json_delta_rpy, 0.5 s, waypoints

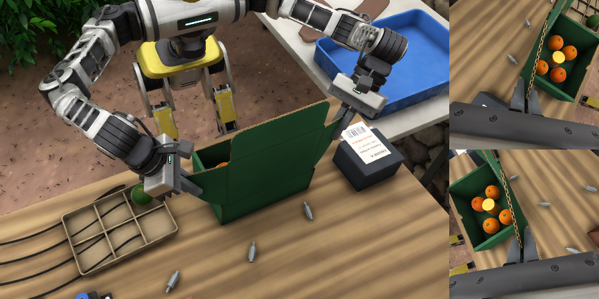R 597 -189 1029, 18 55 -82, 95 -31 1, 2. L 581 146 1029, 24 -53 -82, -91 -41 0, 2. Camera 1004 -308 1724, -55 24 -80, 39 92 2

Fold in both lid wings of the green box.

{"right": {"position": {"x": -21.6, "y": 10.6, "z": -0.1}, "rotation": {"roll": -0.4, "pitch": 0.3, "yaw": -21.5}, "grip": 0.00}, "left": {"position": {"x": -19.5, "y": -12.6, "z": -0.1}, "rotation": {"roll": -0.1, "pitch": 0.5, "yaw": 21.6}, "grip": 0.00}}
